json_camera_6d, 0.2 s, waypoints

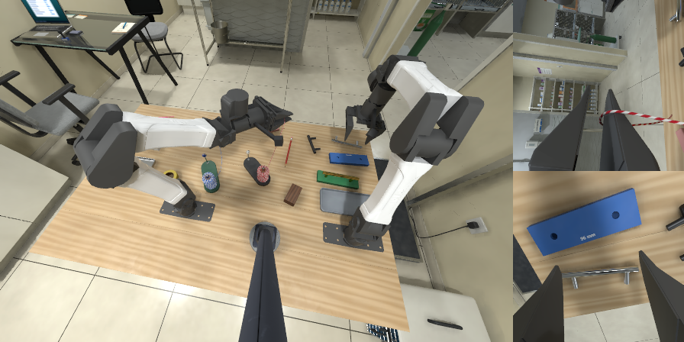R 385 -119 659, -2 54 84, -97 -20 10, 75. L 107 -179 564, 83 -40 39, -12 56 82, 17. Camera 629, 0 -50 -87
{"right": {"position": [0.385, -0.119, 0.659], "rotation": [-0.226, 0.820, -0.527, -0.974, -0.201, 0.105], "gripper": 0.075}, "left": {"position": [0.107, -0.179, 0.564], "rotation": [0.548, 0.725, -0.418, -0.120, 0.563, 0.818], "gripper": 0.017}}

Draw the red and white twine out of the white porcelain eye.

{"right": {"position": [0.385, -0.119, 0.659], "rotation": [-0.226, 0.820, -0.527, -0.974, -0.201, 0.105], "gripper": 0.075}, "left": {"position": [0.107, -0.179, 0.564], "rotation": [0.548, 0.725, -0.418, -0.120, 0.563, 0.818], "gripper": 0.017}}
